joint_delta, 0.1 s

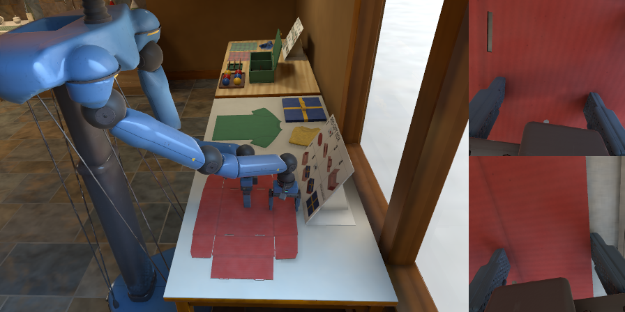R joints -25 40 37 1 -79 -64, 582 20 17, -4 1 -100, 100 -2 -4, 94. L joints -20 3 93 0 -96 20, 431 89 15, 0 0 -100, 0 -100 0, 94. Torso joints 718. Base. Camera 493 -1000 974, -8 82 -56, 100 5 -6

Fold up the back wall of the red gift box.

R499492516503484500500 L501501486500514501501 B500500500
